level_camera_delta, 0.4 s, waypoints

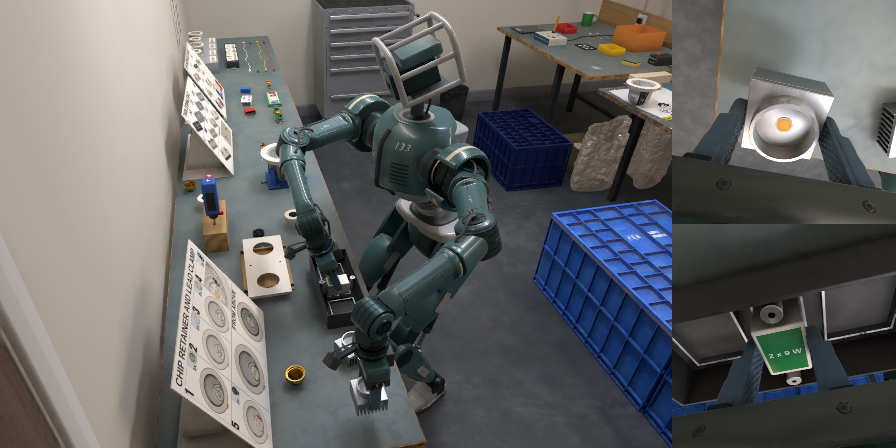R -2 924 1058, 30 95 7, -23 0 97, 39. L 66 880 668, 1 100 0, -23 0 97, 63. Base. Camera 971, 0 57 82, 100 0 0

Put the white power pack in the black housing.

R500508500500500500490 L500499500500500500490
